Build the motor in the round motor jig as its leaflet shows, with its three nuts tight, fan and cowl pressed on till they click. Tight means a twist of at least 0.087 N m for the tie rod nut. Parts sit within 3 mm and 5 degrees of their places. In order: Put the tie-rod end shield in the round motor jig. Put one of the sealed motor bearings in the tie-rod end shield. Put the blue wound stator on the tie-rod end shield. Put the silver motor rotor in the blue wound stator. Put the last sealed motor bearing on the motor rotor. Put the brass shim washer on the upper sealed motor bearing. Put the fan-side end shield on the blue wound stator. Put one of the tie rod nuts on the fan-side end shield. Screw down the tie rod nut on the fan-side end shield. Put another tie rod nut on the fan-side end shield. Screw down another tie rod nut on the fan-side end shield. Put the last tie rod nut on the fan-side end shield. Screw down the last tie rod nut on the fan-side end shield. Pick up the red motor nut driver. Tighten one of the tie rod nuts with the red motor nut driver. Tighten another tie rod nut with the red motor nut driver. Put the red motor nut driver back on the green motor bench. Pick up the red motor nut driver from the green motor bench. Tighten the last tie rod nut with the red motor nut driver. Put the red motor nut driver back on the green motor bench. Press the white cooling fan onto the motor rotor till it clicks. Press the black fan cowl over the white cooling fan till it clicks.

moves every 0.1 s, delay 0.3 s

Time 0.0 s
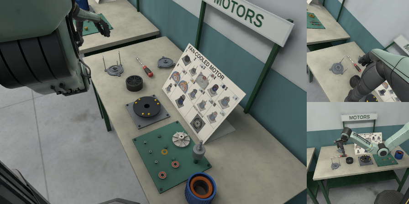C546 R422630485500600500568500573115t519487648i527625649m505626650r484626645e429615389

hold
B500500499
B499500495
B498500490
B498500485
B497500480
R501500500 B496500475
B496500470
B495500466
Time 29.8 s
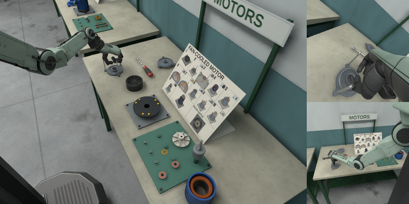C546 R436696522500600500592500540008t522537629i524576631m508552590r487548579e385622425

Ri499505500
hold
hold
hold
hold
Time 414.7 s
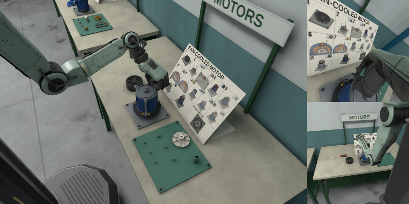C546 R501673442500600500586500449000t522544629i524567631m508552583r487549574e406623403

R500500502500543501500
R500500502500542501500m500501497r500501497
R500500501499534501500t501507496i502493496m500501499r500500499
R501500501499517501500t500501499i500499499m500500501r500500501
R501500500t500499500i500501500m500499502
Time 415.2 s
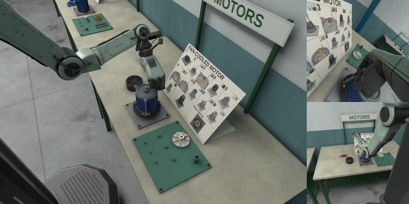C546 R501673442500600501529501404000t522544629i524567631m508552578r487550570e423612417

R500500500501498500500
R500500500501491500500t501498500i500501500
R500500499500477500500t500497500i499503500m500500503r500499502
R501500499500465500500t500499500i500503500m500500506r500499506
R500500498500459500500m500500507r500499507
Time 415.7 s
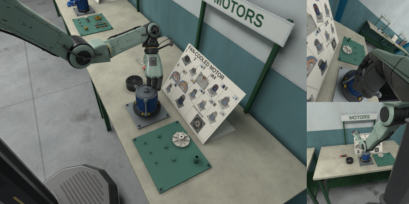C546 R501673443500600500510500400000t522544629i524568631m508552579r487550570e425610419

R500500498500458499500m499501507r500499506
R501500498500459499500i500500499r500500504
R501500499500461499500t500501500i500498499m500501504r500500503
R501500499500474499500t500505500i500495500
Rm500500501
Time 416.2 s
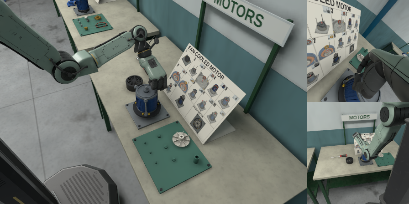C546 R501673442499600500571501429000t522542629i524571631m508552587r487548578e409621405

R500501500501500500500t500504500i501495500
R500501501501504500500t500501499i500499499
R500501500500516500500t501504497i501494497m500500498r500500498
R500501501500531500500t502509494i502491494m500500496r500500496
R499500502500539500500t502511494i502489494
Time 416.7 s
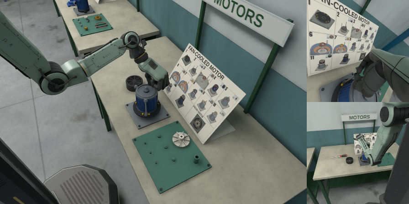C546 R501673442500600500588500453000t522545630i525568632m508552590r487549580e404623401

R499500502499541500500m500500496r500500496
R500500502499542501500t501512494m500500496r500500497
R500500502500541501500m500500496r500500497
R501500501500534501500t501507496i501493496m500500499r500500499
R501500501500517501500t501501499i500499499m500500502r500500501
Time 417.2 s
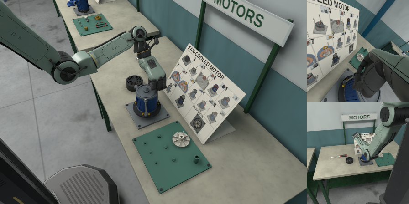C546 R501673442501600500543500410000t522544629i524567631m508553585r487549575e419615415

Rt501500500i500501500r500500502
R501500500500498500500t501499500m500500502
R500500500500491500500t501498500i500501500
R500500499500477500500t500498500i500502500
R500500499500465500500i500503500m500500502r500500502
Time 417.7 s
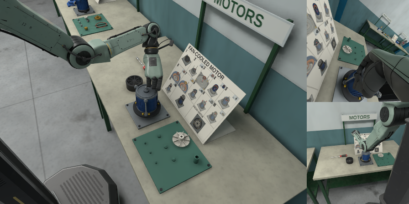C546 R501673443500600500507500400000t522544629i524568631m508552584r487549575e427609420

R500500498500459500500m500500503r500500503
R500500498500458499500r500500504
R501500498500459499500m500500503
R502500499500461499500t500502499i500498499
R501500500501474499500t500506499i500495499
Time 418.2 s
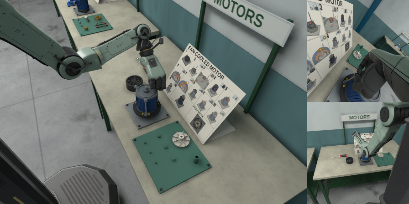C546 R501673442499600500559500419001t522542629i524571631m508552587r487549577e412620409

Rt500505500i500494500
Rt500499500
Rt500501499i500499499
Rt501505497i501495496m500500498r500500498
R500501500t502510495i502492494m500500496r500500496
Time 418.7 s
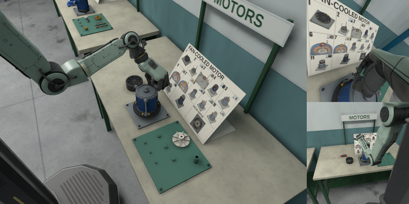C546 R501673442500600500589500454000t522544629i524568632m508552589r487549579e404624401

Rt502511494i502490494
Rt502512494m500500496r500500496
R500500500500502500500m500500496r500500497
R500500500500514500500m500500496r500500497
R499500501500529500500m500500496r500501497
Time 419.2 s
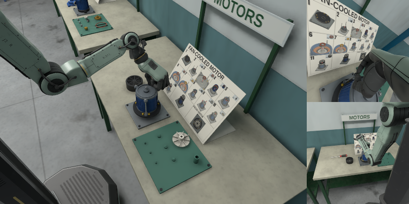C546 R501673442500600500589500454000t522544629i525568631m508552585r487549576e404624401

R499500501500538501500
R499500501499542501500m500500496r500501497
R499500501499543501500
R500500501500542501500i502489494m500501497r500501497
R500500501500536501500t502508496i501493496m500501499r500501499
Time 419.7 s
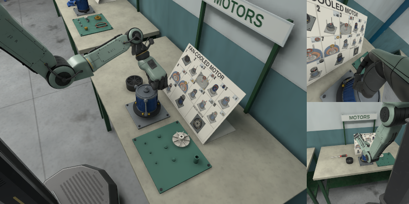C546 R501673442500600501559501420000t521544629i524568631m508552580r487550571e414618411

R500499500499520501500t501502499i500498499m500500501r500500501
R501499500t501499500i500501500m500499502
Ri500502500
Rt501498500i500502500
Rt500498500i499502500
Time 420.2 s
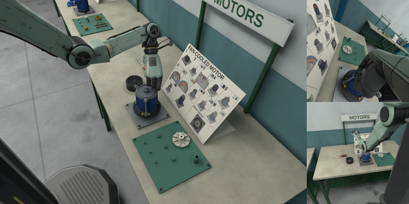C546 R500673443500600500506500400000t520544629i525567631m508553577r487550569e427608420

Rt500498500i499502500m500500502r500499502
Rt501499500i500502500m500500506r500499506
Rt501500500i500501500m500500507r500499507
Rm500500507r500499506
Rm500500503r500500504
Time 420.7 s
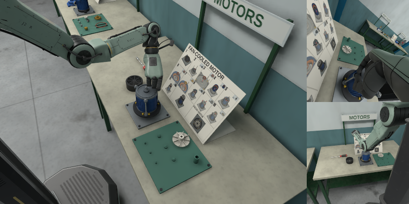C546 R501673443500600500506500400000t521542629i524570631m508552579r487549571e427608420

Rm500500503
Rm500500503
R500498500r500500501
R500490500
R500482500
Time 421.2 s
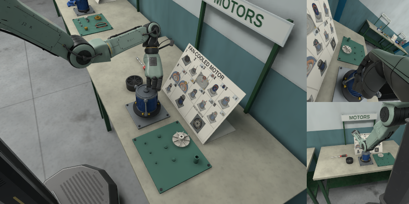C546 R501673443500600500506500400000t522542629i524571631m508552588r487549579e427608420

R500483500
R500492500
R500498500500501500500
R501500500
hold
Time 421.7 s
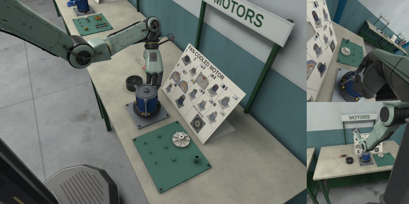C546 R501667443500600500506500400000t522542629i524571631m508552590r487549580e427608420

hold
R498494500500488500500
R496489501500477500500
R494488502500474500500
R495487505500475499500
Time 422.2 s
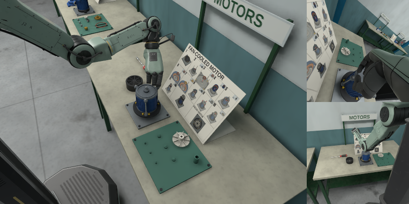C546 R501666443500600500512500401000t522542629i524571631m508552590r487549580e425610419

R494485514500477499500
R493483524500478500500
R493480531499477500500
R493479534499476500500
R494482529500479500500
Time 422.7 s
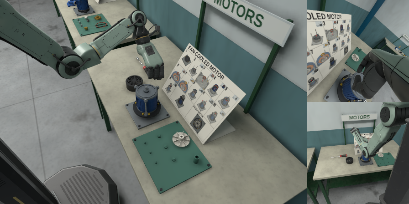C546 R498657449500600500555500417000t522542629i524571631m508552590r487549580e415616415

R495487520501485500500
R497493510501493500500
hold
hold
R500501500500500500500
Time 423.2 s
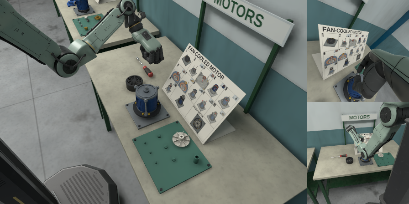C546 R495649462500600500579500439000t522542629i524571631m508552590r487549580e412617417

R500500500 B499500500
B491500500
B478500500
B466500500
B462500500
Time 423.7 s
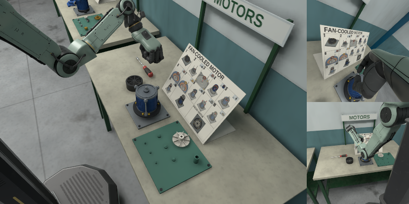C546 R494649461500600499579500439000t522542629i524571631m508552590r487549580e411617416

B468500500
B481500500
hold
hold
hold
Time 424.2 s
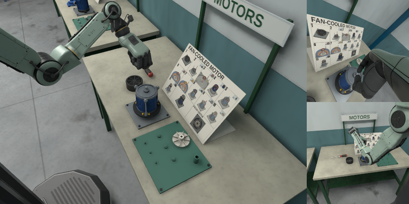C546 R480648448501600500579500439000t522542629i524571631m508552590r487549580e398617405

hold
hold
hold
hold
hold
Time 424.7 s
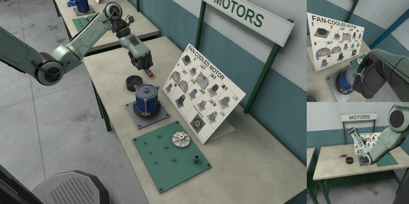C546 R482649450500600500579500439000t522542629i524571631m508552590r487549580e399617405

hold
hold
Rt501499502i500502503m500501501
Rt501491509i498512512m499501511
Rt500472519i500532519m497517540
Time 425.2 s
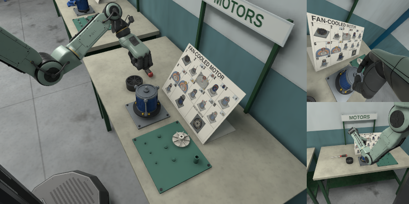C546 R482649450500600500579500439000t522542629i524571631m508552590r487549580e399617405

Rt499455518i503544515m499543555
Rt498457509i506537506m501569545
Rt498472500i507519500m502551521
Rt498488497i505509498m502530502
Rm501512500
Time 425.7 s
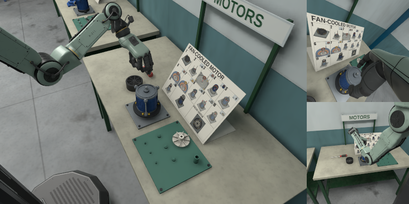C546 R482649450500600500579500439086t521499650i526616651m506592646r487549580e399617405

Rm500508500
Rt500499500i500502500
R500499504500498500500t500507501i500494501m500494500
R501498513500493500500t500511502i500490501m500490500
R502498525500488500500t500514501i500487501m500489500
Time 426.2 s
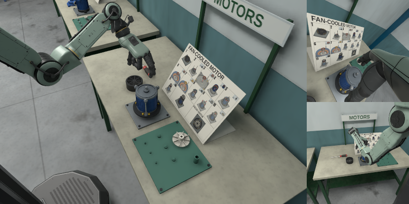C546 R482649450500600500579500439115t519487647i531625649m508625650r487549580e399617405

R502497537500483500500t500512500i500489500m500490500
R503496543500479500500t500510500i500490500m500490500
R503495545501478500500t500509500i500490500m500489500
R503495546501477500500t500510500i500489500m500489500
R504495545501477499500t500511500i500489500m500489500
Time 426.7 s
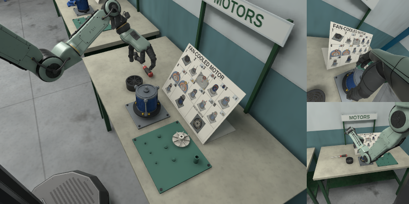C546 R483648465500600499592500461085t520505649i531608650m508610650r487549580e400614410

R504495545501478499500t500510500i500489500m500489500
R503495546501478500500t500509500i500495500m500490500
R503495546501477500500t500502500i500495500m500495500
R503495546502477500500t500502500m500496500
R503495545502478500500t500499500i500498500m500499500
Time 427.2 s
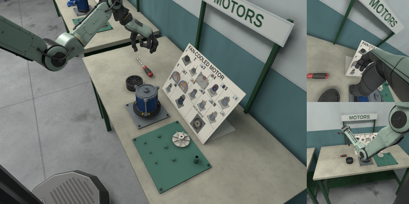C546 R485645490500600499600500502054t520519649i531592650m508593650r487549580e404608419

R504495544501478500500t500506499i500496499m500495499r500500499
R503496539501480500500t500502500i500499500m500499500r500499500
R503496529502486500500t500502500
R502498518502491499500m500502500r500500501
R501499507
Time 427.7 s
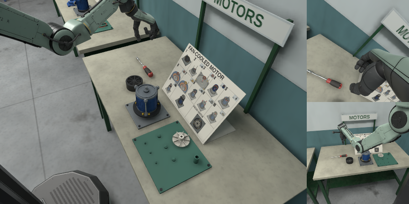C546 R486643514500600498591501542045t520524648i531588650m508587650r487549579e410597430

R500499500501499500500
hold
hold
R500502500
R500506500e500506500
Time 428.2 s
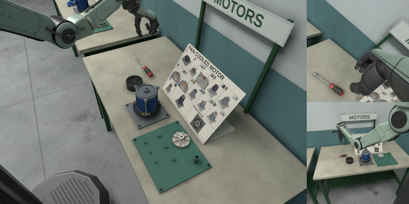C546 R487642519500600500587500550047t520523649i531589650m508589650r487548580e412595431

R500512500e500512500
R500518500e500518500
R500522500e500520500
R500524500e500521500
R500523500e500521500
